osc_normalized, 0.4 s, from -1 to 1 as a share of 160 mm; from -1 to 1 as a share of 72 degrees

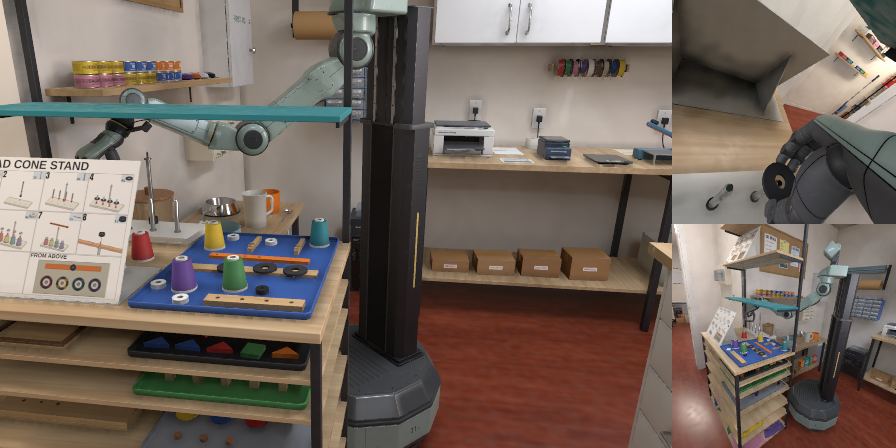R 805 -177 985, 0 0 -100, 99 13 0, 48, tips 19 22 148, 30 88 150, 8 89 150, -14 50 71. Base. Camera 1096 1293 1327, -57 -76 -31, -80 60 0

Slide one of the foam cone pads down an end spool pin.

[0.012, -0.011, -0.142, 0.001, 0.001, -0.076, 0.43, 0.000, 0.000, 0.000, 0.000, 0.000, 0.000, 0.000, 0.000, 0.000, 0.000, 0.000, 0.000, 0.000, 0.000, 0.000]
